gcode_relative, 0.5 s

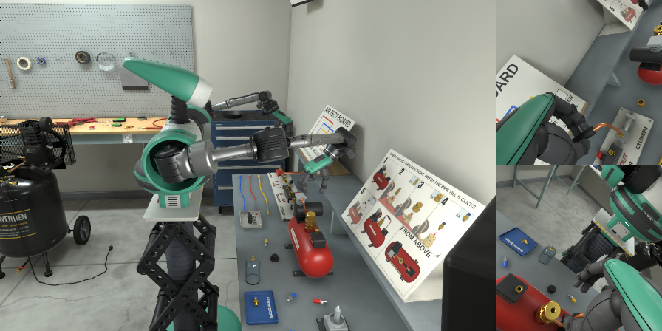R 486 -89 304, -1 0 -100, -100 -9 1, 44, tips 15 17 124, 24 76 126, 6 76 125, -10 40 66, -22 39 60. L 443 351 372, 1 0 -100, -87 50 -1, 8, tips 15 -35 123, 24 -57 125, 6 -58 125, -10 -43 56, -22 -42 51. Base. Camera 184 -1119 818, 6 93 -37, 100 -6 0

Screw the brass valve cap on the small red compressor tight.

T1 G91 G1 X0.0 Y0.1 Z-0.4 A0.0 B0.0 C0.0 S66.4
T1 M100 (thumb) 0.3 -27.7 -1.2
T1 M100 (index) -6.2 27.5 -1.2
T1 M100 (middle) -0.7 -32.9 -42.0
T2 G91 G1 X0.0 Y0.0 Z0.0 A0.0 B0.0 C0.0 S0.0
